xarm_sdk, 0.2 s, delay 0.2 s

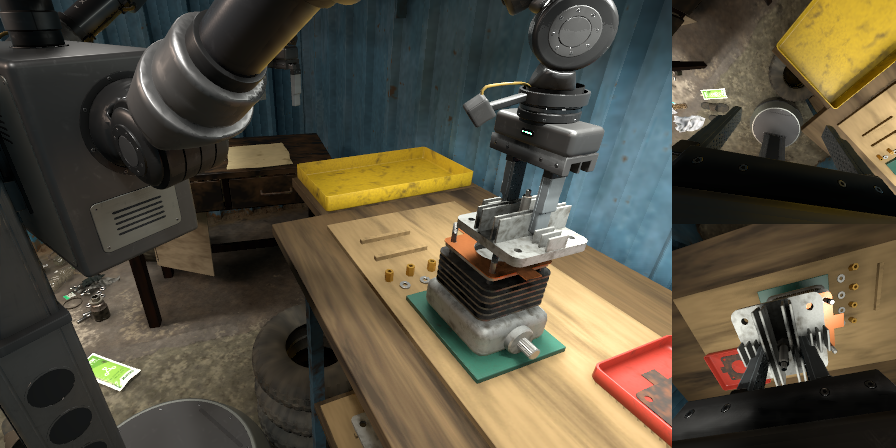R 320 -611 1070, 0 -1 -100, 52 85 -1, 41. L 551 47 1102, 0 0 -100, 0 -100 0, 110. Camera -173 -690 1297, 70 53 -48, 61 -79 0
right.set_servo_cartesian([319.9, -611.1, 1069.8, -179.7, 0.1, 148.6])
right.set_gripper_position(314)
left.set_servo_cartesian([550.9, 47.1, 1102.0, -179.9, 0.0, 0.0])
left.set_gripper_position(850)

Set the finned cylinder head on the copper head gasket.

right.set_servo_cartesian([343.0, -583.7, 1072.1, -180.0, 0.2, 148.6])
right.set_gripper_position(6)
left.set_servo_cartesian([550.5, 47.9, 1102.0, -180.0, 0.0, 0.1])
